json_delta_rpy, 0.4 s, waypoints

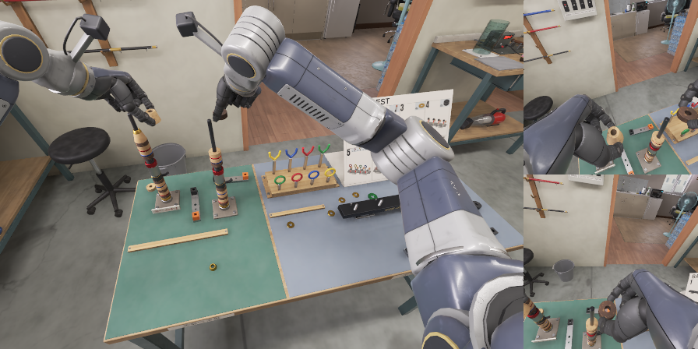R 604 -26 372, 20 42 -88, 90 -43 0, 17, tips 16 24 124, 15 66 126, 7 44 66, -10 42 59, -21 41 53. L 617 127 374, 0 -47 -88, -100 0 0, 14, tips 16 -24 124, 15 -63 126, 7 -44 67, -10 -41 59, -22 -41 54. Base. Head -12 45. Camera 114 -16 654, 69 -15 -71, -21 -98 0

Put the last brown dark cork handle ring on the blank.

{"right": {"position": {"x": 12.3, "y": 25.4, "z": -3.9}, "grip": 0.01, "thumb": {"thumb_x": 0.2, "thumb_y": 5.4, "thumb_z": -1.0}, "index": {"index_x": 0.5, "index_y": -5.8, "index_z": -1.2}, "middle": {"middle_x": -0.1, "middle_y": 0.1, "middle_z": -0.2}, "ring": {"ring_x": -0.1, "ring_y": 0.0, "ring_z": 0.1}, "little": {"little_x": 0.4, "little_y": 0.0, "little_z": 0.0}}, "left": {"position": {"x": 0.1, "y": 0.1, "z": 0.0}, "grip": 0.00, "thumb": {"thumb_x": 0.1, "thumb_y": -6.0, "thumb_z": -1.0}, "index": {"index_x": 1.2, "index_y": 5.3, "index_z": -2.0}, "middle": {"middle_x": -0.1, "middle_y": 0.0, "middle_z": -0.1}, "ring": {"ring_x": -0.2, "ring_y": -0.2, "ring_z": -0.1}, "little": {"little_x": 0.9, "little_y": 0.9, "little_z": 0.5}}}
